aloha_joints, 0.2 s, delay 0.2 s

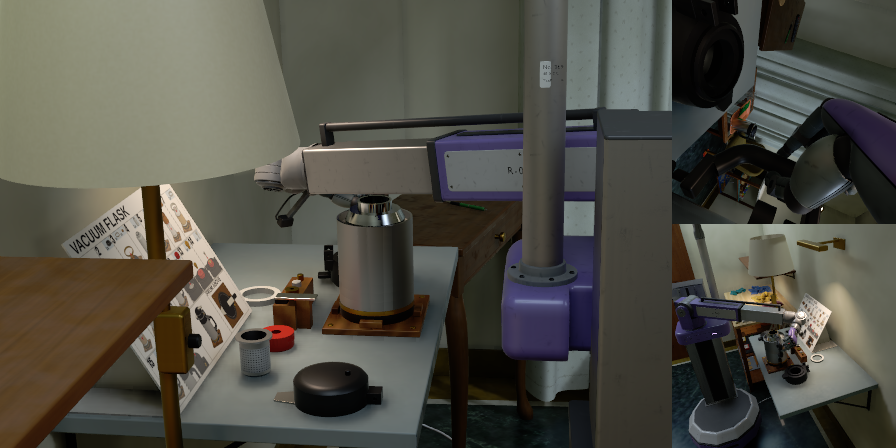R joints -62 83 239 -66 -105 30, 502 465 170, 4 -90 -43, 100 5 -1, 1, tips 16 32 121, 16 63 122, 7 33 70, -8 28 64, -17 31 57. Torso joints 706. Base. Camera -1353 181 694, 94 19 -28, 18 -98 -4
[-1.084, 1.442, 0.239, -1.151, -1.838, 0.523, 0.01, 0.016, 0.032, 0.121, 0.016, 0.063, 0.122, 0.007, 0.033, 0.070, -0.008, 0.028, 0.064, -0.017, 0.031, 0.057, 0.706, 0.000, 0.000, 0.000]

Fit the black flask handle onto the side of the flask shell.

[-1.084, 1.437, 0.239, -1.149, -1.837, 0.529, 0.00, 0.017, 0.044, 0.117, 0.017, 0.051, 0.119, 0.007, 0.033, 0.070, -0.008, 0.028, 0.063, -0.017, 0.031, 0.057, 0.706, 0.000, 0.000, 0.000]
